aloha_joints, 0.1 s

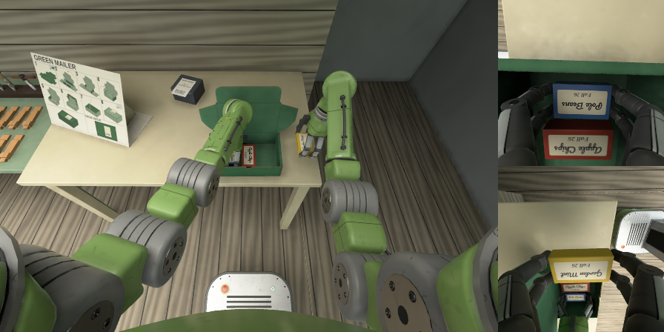R joints 5 12 49 46 62 -138 -130, 582 -203 943, 0 16 -99, -100 0 0, 83, tips 19 -49 147, 18 49 146, -18 50 147, -18 -49 147. L joints -17 35 20 28 24 -103 -129, 610 72 821, 0 15 -99, 100 1 0, 79, tips 18 49 146, 18 -46 147, -18 -46 146, -18 49 146. Torso joints 758. Base. Head 0 59. Camera 100 -1 1591, 51 0 -86, 0 -100 0
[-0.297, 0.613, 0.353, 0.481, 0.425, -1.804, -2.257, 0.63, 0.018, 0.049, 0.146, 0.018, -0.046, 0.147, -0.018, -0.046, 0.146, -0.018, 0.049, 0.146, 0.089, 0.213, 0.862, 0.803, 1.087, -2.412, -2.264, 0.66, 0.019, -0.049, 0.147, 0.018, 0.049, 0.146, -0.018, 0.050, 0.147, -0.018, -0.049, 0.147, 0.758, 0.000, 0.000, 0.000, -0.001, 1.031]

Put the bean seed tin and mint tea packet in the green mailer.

[-0.299, 0.605, 0.361, 0.486, 0.423, -1.808, -2.252, 0.51, 0.018, 0.033, 0.146, 0.018, -0.023, 0.144, -0.018, -0.022, 0.143, -0.018, 0.024, 0.144, 0.089, 0.213, 0.864, 0.803, 1.087, -2.414, -2.263, 0.54, 0.019, -0.034, 0.146, 0.018, 0.025, 0.144, -0.018, 0.026, 0.145, -0.018, -0.025, 0.144, 0.758, 0.000, 0.000, 0.000, -0.001, 1.031]
